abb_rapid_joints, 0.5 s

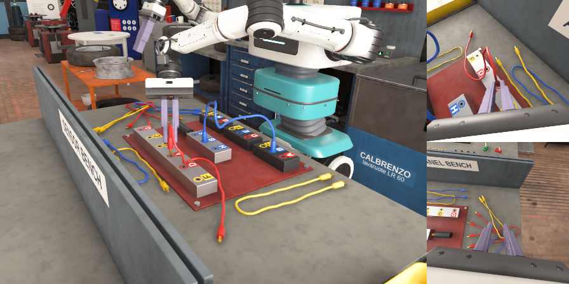R joints 100 85 -69 117 89 -96 36, 433 -416 1137, 45 -4 -89, -8 -100 0, 30. L joints 106 -8 -118 69 93 -91 134, 533 45 967, 25 47 -85, 88 -47 0, 14. Torso joints 385. Base. Camera 896 838 1342, -49 -77 -41, -85 53 1
T_ROB_R: MoveAbsJ [100.4,84.8,-68.6,117.2,89.2,-96.4,36.3], vmax, fine, tool0;
T_ROB_R: g_MoveTo 30.1;
T_ROB_L: MoveAbsJ [105.8,-7.7,-117.7,69.4,92.7,-91.0,134.1], vmax, fine, tool0;
T_ROB_L: g_MoveTo 13.5;
Set_torso [385.1];
Set_base [0.0,0.0,0.0];

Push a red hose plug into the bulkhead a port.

T_ROB_R: MoveAbsJ [100.3,84.6,-68.7,117.0,89.1,-96.4,36.3], vmax, fine, tool0;
T_ROB_L: MoveAbsJ [103.0,-8.9,-118.9,67.6,91.2,-90.2,134.4], vmax, fine, tool0;
T_ROB_L: g_MoveTo 0.0;
Set_base [-0.1,0.0,0.0];
